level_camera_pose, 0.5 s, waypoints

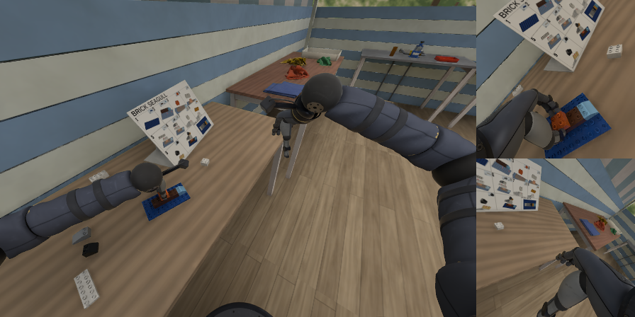R 137 320 433, 0 100 0, -11 0 99, 96, tips 15 -12 123, 21 106 124, 4 106 125, -13 107 122, -28 104 102. L -283 512 375, 0 100 0, 60 0 -80, 27, tips 15 -25 124, 24 -67 125, 6 -67 125, -10 -43 56, -22 -41 51. Base. Camera 561, 0 67 74, 100 0 0
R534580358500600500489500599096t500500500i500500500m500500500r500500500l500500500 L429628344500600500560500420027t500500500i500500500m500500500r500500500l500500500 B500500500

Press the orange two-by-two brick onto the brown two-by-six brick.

L429631344500600500560500420011t503469488i498515496m499516493r500501500l501500501
